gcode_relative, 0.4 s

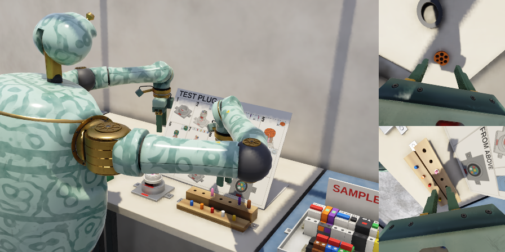R 452 -261 105, 0 1 -100, 100 -6 0, 22. L 638 236 76, 0 1 -100, 80 61 1, 65. Base. Camera -456 -1060 748, 64 67 -37, 73 -69 2

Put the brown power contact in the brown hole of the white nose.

T1 G91 G1 X22.5 Y-67.9 Z-18.1 A0.1 B0.1 C-12.4 S22.0
